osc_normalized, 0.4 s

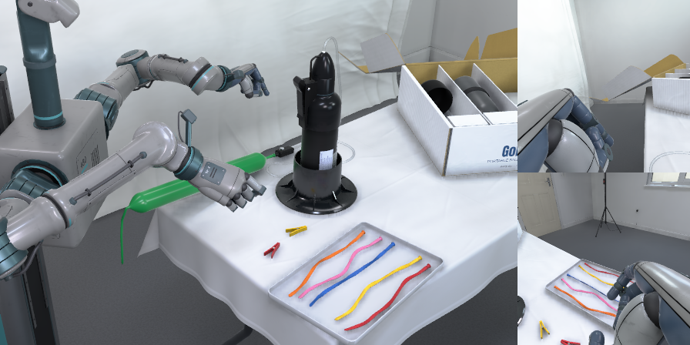R 492 -126 204, 22 58 -79, 94 -35 0, 23, tips 17 19 106, 17 78 106, 6 37 87, -9 32 79, -18 32 70. L 466 406 167, 60 22 -77, -13 -92 -37, 0, tips 21 -45 81, 18 -52 120, 6 -37 88, -8 -32 78, -20 -33 72. Camera 694 -1348 1007, -12 85 -52, 99 14 1

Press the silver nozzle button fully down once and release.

[0.000, 0.000, 0.000, 0.000, 0.000, 0.000, 0.49, 0.000, 0.000, 0.000, 0.000, 0.000, 0.000, 0.000, 0.000, 0.000, 0.000, 0.000, 0.000, 0.000, 0.000, 0.000, 0.000, 0.000, 0.000, 0.000, 0.000, 0.000, -0.95, -0.034, 0.342, 0.225, 0.025, -0.253, -0.011, -0.013, -0.360, 0.198, -0.023, -0.438, 0.258, -0.063, -0.384, 0.194]
